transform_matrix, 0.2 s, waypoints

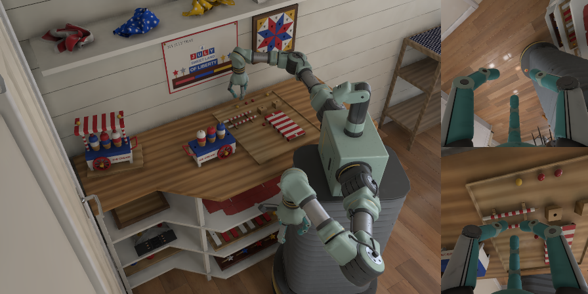R 412 -623 144, 0 1 -100, -98 22 0, 24, tips 0 -22 146, 17 9 145, -17 10 145. L 304 335 279, 0 0 -100, 42 -91 0, 60, tips 0 38 147, 33 -18 146, -33 -19 147. Base. Camera 496 1109 1395, 1 -73 -68, -100 2 -4
right matrix: -0.217 -0.976 -0.003 0.412 -0.976 0.217 0.005 -0.623 -0.005 0.004 -1.000 0.144; gripper: 0.024; thumb: 0.000 -0.022 0.146; index: 0.017 0.009 0.145; middle: -0.017 0.010 0.145
left matrix: 0.905 0.425 0.002 0.304 0.425 -0.905 -0.001 0.335 0.001 0.002 -1.000 0.279; gripper: 0.060; thumb: 0.000 0.038 0.147; index: 0.033 -0.018 0.146; middle: -0.033 -0.019 0.147
base: 0.000 0.000 0.000

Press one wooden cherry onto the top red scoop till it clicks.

right matrix: -0.139 -0.990 0.000 0.388 -0.990 0.139 -0.002 -0.684 0.002 -0.001 -1.000 0.107; gripper: 0.031; thumb: 0.000 -0.023 0.147; index: 0.020 0.012 0.147; middle: -0.020 0.012 0.147
left matrix: 0.905 0.425 0.002 0.304 0.425 -0.905 -0.003 0.336 0.000 0.003 -1.000 0.279; thumb: 0.000 0.038 0.146; index: 0.033 -0.019 0.146; middle: -0.033 -0.019 0.146
